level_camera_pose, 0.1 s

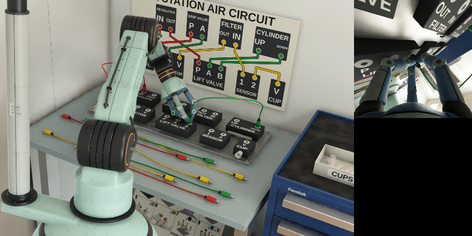R 86 873 1554, 48 71 -51, 64 -68 -36, 0, tips 0 -2 140, 10 5 144, -11 2 145. Base. Camera 934, 3 49 87, 100 -6 0
R522718639548571449564432464000t500500500i500500500m500500500 B500500500

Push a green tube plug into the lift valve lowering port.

R522720639548572449564432464014t500510492i474486479m528489479
